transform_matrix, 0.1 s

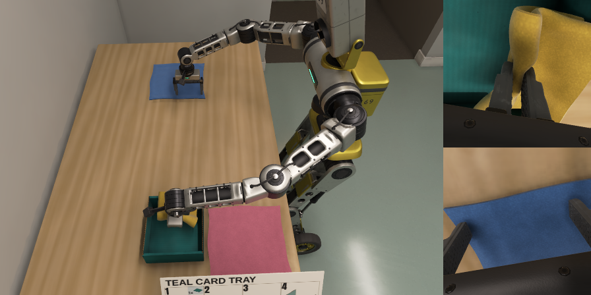R 558 -347 24, 0 0 -100, 100 -4 0, 110. L 607 339 85, 11 -27 -96, -6 -96 26, 11. Base. Camera 484 865 1128, -4 -61 -79, -100 7 0
right matrix: 0.045 0.999 0.000 0.558 0.999 -0.045 0.003 -0.347 0.003 -0.001 -1.000 0.024; gripper: 0.110
left matrix: 0.992 -0.064 0.111 0.607 -0.032 -0.962 -0.270 0.339 0.124 0.264 -0.957 0.085; gripper: 0.011
base: 0.000 0.000 0.000

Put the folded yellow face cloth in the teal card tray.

right matrix: 0.045 0.999 0.000 0.558 0.999 -0.045 0.003 -0.347 0.003 0.000 -1.000 0.024
left matrix: 0.987 -0.073 0.145 0.608 -0.032 -0.963 -0.267 0.355 0.159 0.258 -0.953 0.084; gripper: 0.006
